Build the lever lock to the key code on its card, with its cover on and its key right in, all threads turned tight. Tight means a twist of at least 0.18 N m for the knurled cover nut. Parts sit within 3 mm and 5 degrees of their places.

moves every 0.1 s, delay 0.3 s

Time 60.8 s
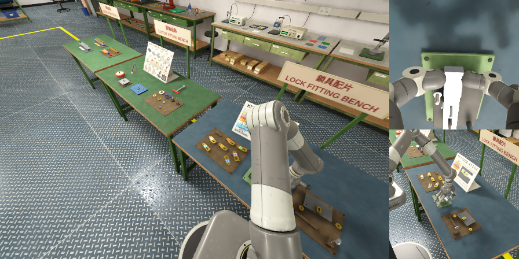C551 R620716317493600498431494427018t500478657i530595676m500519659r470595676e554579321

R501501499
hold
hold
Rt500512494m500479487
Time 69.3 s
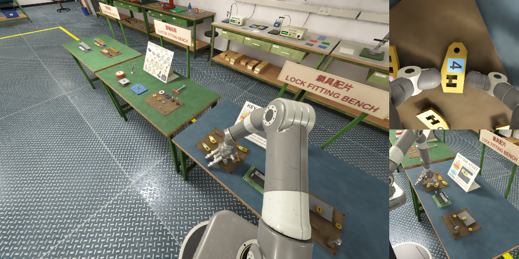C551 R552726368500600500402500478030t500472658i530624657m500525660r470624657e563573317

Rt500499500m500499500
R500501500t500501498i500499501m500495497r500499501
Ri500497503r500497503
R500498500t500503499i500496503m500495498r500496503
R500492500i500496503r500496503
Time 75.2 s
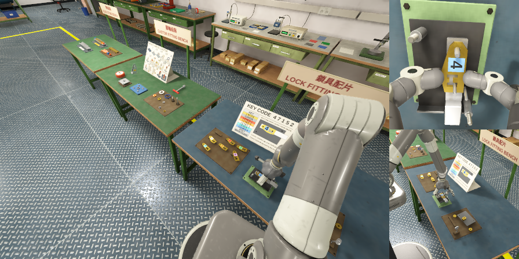C551 R605717331499600502570499572024t500475658i530595676m500522660r470595676e578558301

R469473521499501500500i500517491r500517491
R458482529499502500500i500516490r500516490
R452494534i500515489r500515489
R451500536499501499500i500513490r500513490
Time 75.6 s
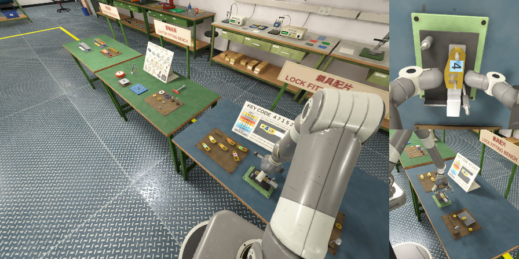C551 R595706338499600502571500571027t500474658i530609669m500524660r470609669e567552299

R450500536499502499500
R449500536i500506496r500506496
R449500535500501500500
R450500535500501500500
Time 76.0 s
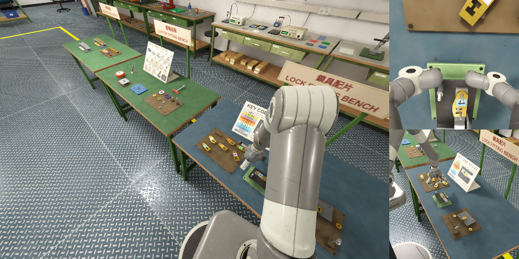C551 R576705352500600501572500569028t500473658i530622659m500524660r470622659e549554304

R451500536500501500500
R450500536500502500500i500501498r500501498
R450500535
R451501534501501500500i500503497r500503497
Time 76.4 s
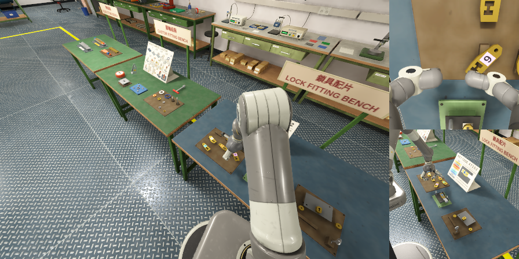C551 R554705369500600500574500568028t500473658i530623658m500524660r470623658e534560308

R454504533501501500500
R460512529500501500500
R468521523e482531512
R481524514501501501500i500504496r500504496e488526510
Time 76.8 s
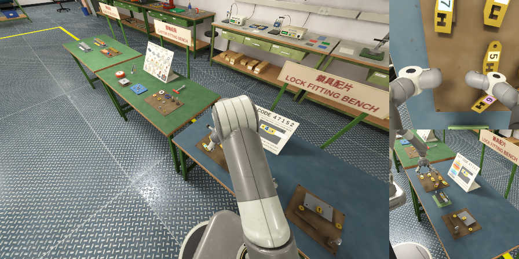C551 R532706384501600500575500566028t500473658i530621660m500524660r470621660e522570312

R492521506e496516507
R499511501
R501503500r500503497
hold
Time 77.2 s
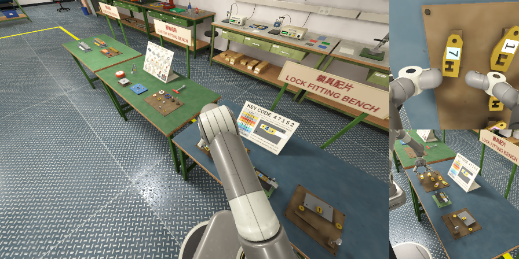C551 R522715391500600500576500565028t500473658i530622659m500524660r470622659e516582317

Rr500503497
R501499499t500499500m500501500r500503497
R500491499
R499481501
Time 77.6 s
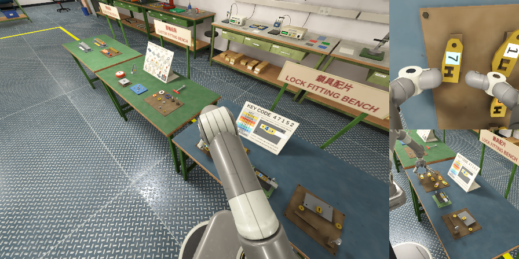C551 R522716391500600500576500565028t500473658i530622659m500524660r470621660e516582317

R495469506m500501500r500503497
R491463511
R488473514
R488489514r500503497
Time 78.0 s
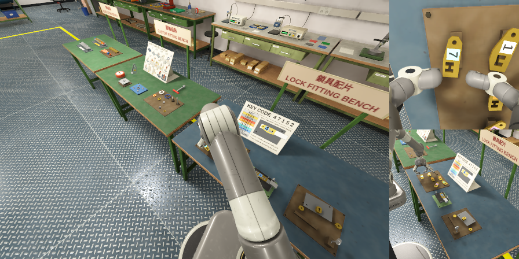C551 R521708392500600501576500565029t500473658i530622659m500525660r470620661e516577315

R492498508
Rr500503497
Rr500503497
R501500500r500506494
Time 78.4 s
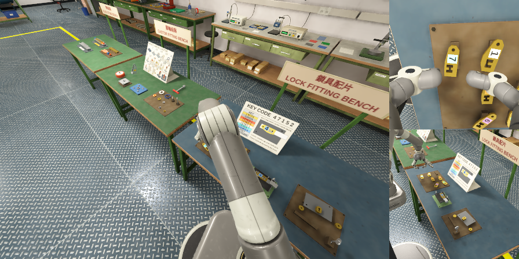C551 R517701397500600500576500565030t500473658i530622659m500526660r470619662e515578314

R500499501
R500491500500499500500
R500480500500495500500
R501467499500485500500
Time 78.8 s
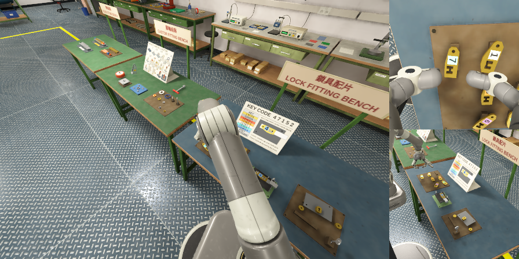C551 R517701398500600500576500565030t500472658i530622659m500526660r470618663e515578315

R501460499500474500500
R500462500499464500500
R500469500499458500500
R501476501499458500500
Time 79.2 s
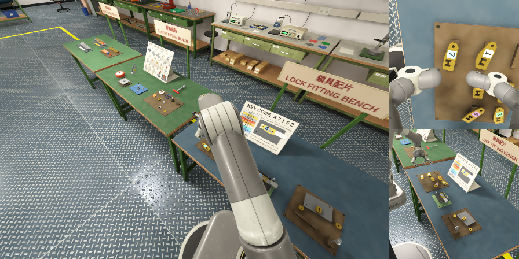C551 R517688398500600501559499581030t500472658i530622659m500526660r470619662e518570311

R501482500500461500500
R500491500500470500500
R500498500500481500500
R500502500499491500500
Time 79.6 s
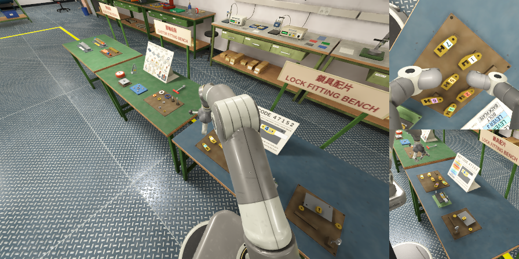C551 R517677398500600500500500600030t500472658i530622659m500526660r470619662e525564309

hold
hold
hold
R501506499501506500500t500501499i500502498m500497499
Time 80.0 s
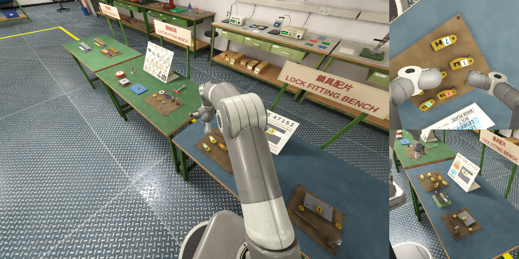C551 R517676398500600500481500598030t500472658i530622659m500526660r470619662e527564309

R503514497500514500500t500503499i500499500m500494498r500503497
R504531494500525500500t500501499i500503497m500498499r500506495e488510504
R505547492500534500500t500501500i500503497m500501500
R506555491500539500500i500503497m500502501
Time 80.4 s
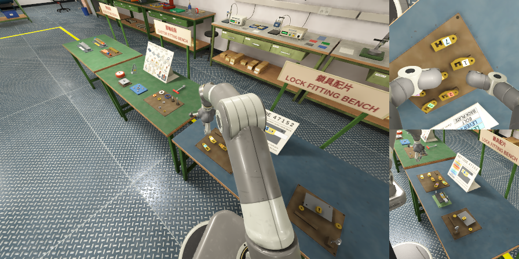C551 R517679397500600500492500600027t500473658i530620661m500523660r470619662e526565310

R508557491500541500500i500503497
R508555491501539500500i500506495
R506550491501534500500
R504537494501525500500i500508493
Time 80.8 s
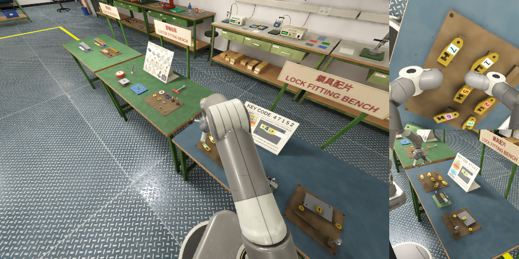C551 R520702394500600499548501588027t500474658i530617663m500524660r470624657e520574315

R503524496501515500500i500503497
R502511498501507500500
R500503499
hold
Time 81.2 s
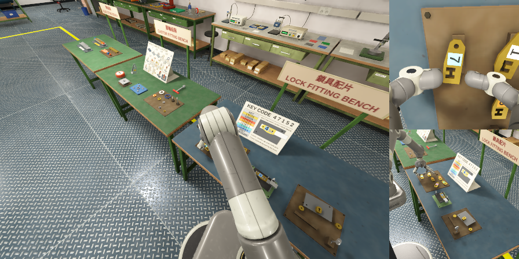C551 R522720391500600500578500562027t500474658i530625657m500524660r470625657e516584318

hold
R500505499
R501510499
R501508500
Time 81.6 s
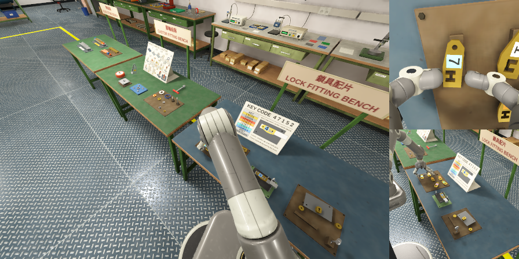C551 R522720391500600500579500561027t500474658i530624657m500524660r470625657e516584318

R500503500
hold
hold
Rt500504500m500496500
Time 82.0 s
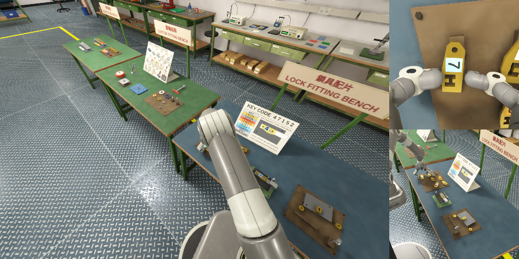C551 R522724390500600500579500561027t500474658i530624657m500524660r470625657e516586319

Rt500505500m500495500
Rm500495500
Rt500500501m500499500
Rt500502498i500498502m500494497r500499501
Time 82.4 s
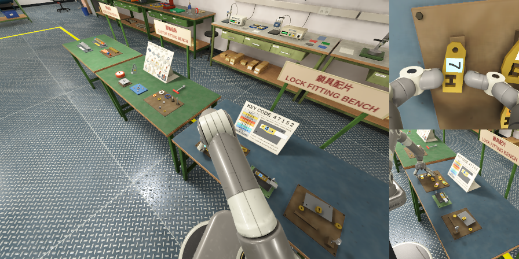C551 R522724390500600500579500561021t500477658i530624657m500521660r470625657e516586319

Rt500506496i500493506m500488494r500495504
R500499500t500509494m500484491r500491507
R500494500i500492506m500485492r500492507
R500488500t500511495i500492506m500483492r500492506
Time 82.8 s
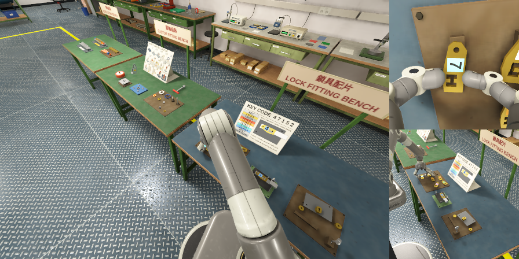C551 R522724390500600500579500561020t500476658i530621660m500520660r470621660e516586319

R500485500i500492506r500492506
R500486499i500492505r500492505
R500491500t500511494i500492505r500492505
Ri500492505r500492505
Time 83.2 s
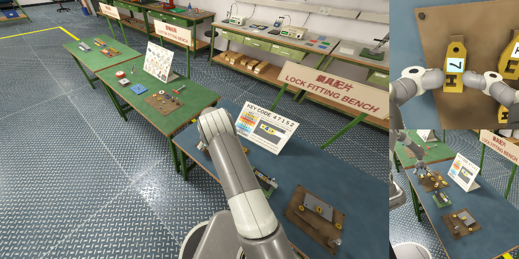C551 R522719391500600501579500561020t500477659i530613667m500520660r470613667e516583318

Ri500492505r500492505
Ri500492504
R501498499
R503492498
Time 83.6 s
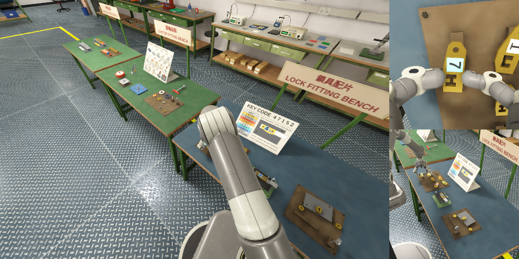C551 R522717390500600500579500561020t500477659i530603673m500520660r470603673e516582317

R508484495i500496501
R519477487500499500500
R531475478499498500500
R541483472499498500500
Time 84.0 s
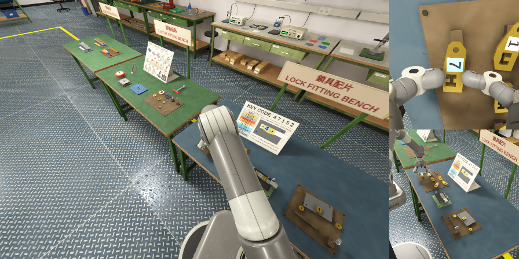C551 R524714389500600501579500561020t500477659i530597675m500520660r470600675e517578316

R546494468500498500500e521477491
R548499467500497500500
R548499467
R548499467499498500500
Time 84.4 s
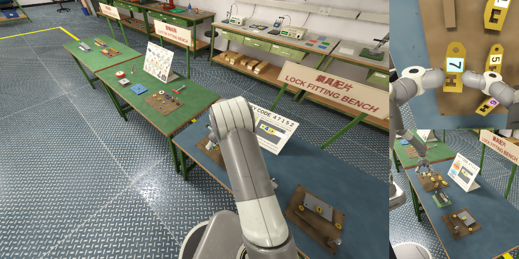C551 R540707378500600501577500563020t500477659i530594676m500520660r470600675e525566311

R548500466499498500500
R547500467499498500500
R547500467499498500500
R548500467500498500500
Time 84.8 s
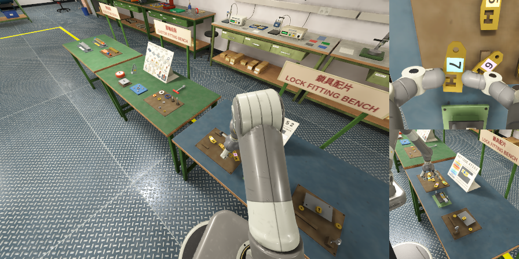C551 R562706363499600501575500566020t500477659i530594676m500520660r470600675e539558307

R549500466500498500500
R547499467499498500500
R546500468499498500500
R544502470499498500500
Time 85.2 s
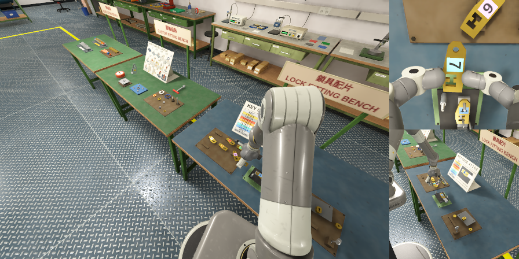C551 R585706346499600500572500569020t500477659i530594676m500520660r470600675e554554303

R539505473500498500500
R526510481
R513514491
R504510498
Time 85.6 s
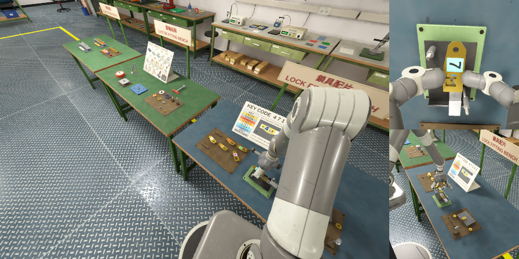C551 R602707334499600500570501571020t500477659i530594676m500520660r470600675e569552299

hold
hold
hold
R500500500499500500500
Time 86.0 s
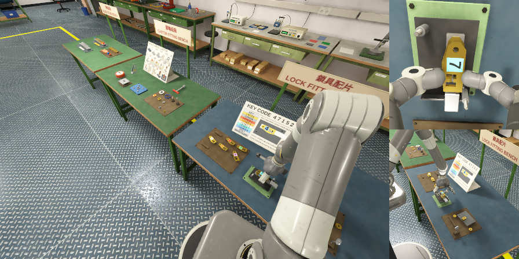C551 R605712332499600500570501571020t500477659i530594676m500520660r470600675e573555300

R500501500
R500502500
R500502499
R500502500
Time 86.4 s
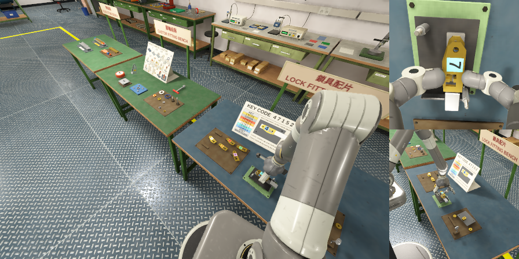C551 R605712331499600499570501571020t500477659i530594676m500520660r470600675e573555300

R499503500
hold
hold
hold
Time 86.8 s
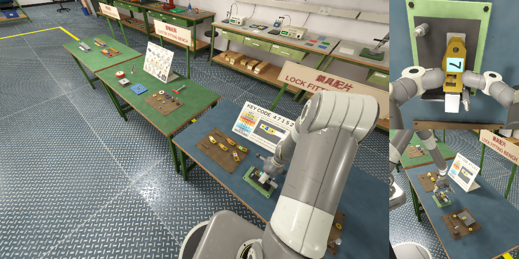C551 R605713332499600499570501571020t500477659i530594676m500520660r470600675e573556301

R501503500t500511493m500484492
R501507500
R500509500
R500509500
R500505500
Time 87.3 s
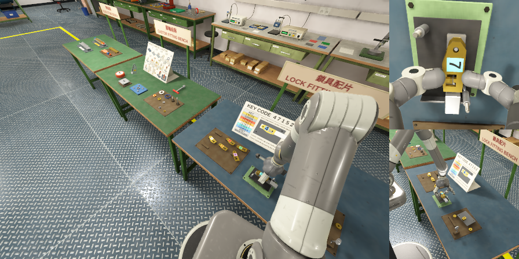C551 R605714332499600499570501571020t500477659i530594676m500520660r470600675e574557302

hold
hold
hold
hold
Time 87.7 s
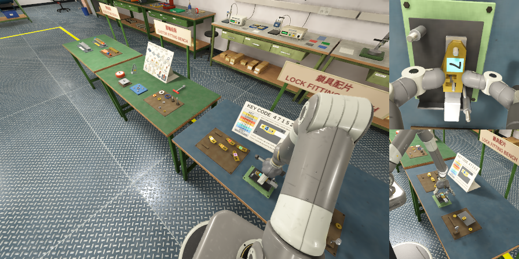C551 R605717332499600499570501571020t500477658i530594676m500520660r470600675e575558303

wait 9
Rt500507496m500490496
R500500500t500501499m500498499
Rt500499500m500501500
R500499500
R498490502t500498500m500502500
R495481505t500495500i500507497m500506500r500506497e482489496
